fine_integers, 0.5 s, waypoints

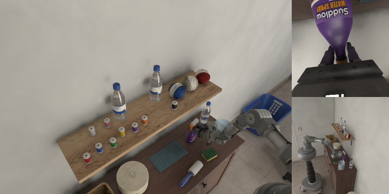R 701 -125 942, 94 17 -29, -18 98 0, 42. Camera 169 714 2111, 58 -45 -68, -62 -79 0
70061,-12550,94207,-1669,18634,1179,4155

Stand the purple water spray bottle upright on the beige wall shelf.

70091,-12575,94260,-1665,18634,1174,155
